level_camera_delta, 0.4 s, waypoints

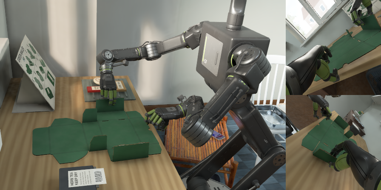R -104 681 1357, 2 100 -7, 26 -7 -96, 20, tips 15 28 124, 24 64 126, 6 63 125, -10 40 66, -22 39 59. L 89 709 1182, -52 84 -16, 80 55 24, 29, tips 16 -17 107, 16 -77 108, 6 -44 74, -10 -40 66, -22 -39 60. Base. Camera 739, 3 42 91, 100 -7 0

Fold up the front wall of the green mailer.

R500500500500500500486t499507500i500491500m500492500r500500500l500500500 L500500500t500500500i500500500m500500499r500500499l501500499 B500500500
